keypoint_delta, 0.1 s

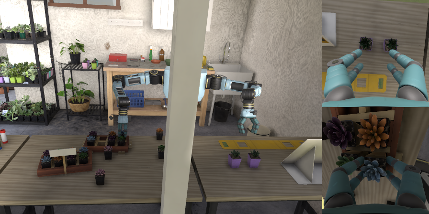R -213 817 1436, 1 97 -23, -8 23 97, 43, tips 19 -29 131, 19 30 131, -19 29 131, -19 -29 131. L 553 675 1292, 4 93 -37, -99 -1 -11, 57, tips 19 37 131, 19 -37 131, -19 -37 131, -19 37 131. Base. Camera 886, 2 39 92, 100 -5 0

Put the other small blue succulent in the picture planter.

R500505501498503513500496485t500509498i500484496m500486497r500514497 L500500500496500500505500501t500501500i500500500m500499500r500500500 B500500500
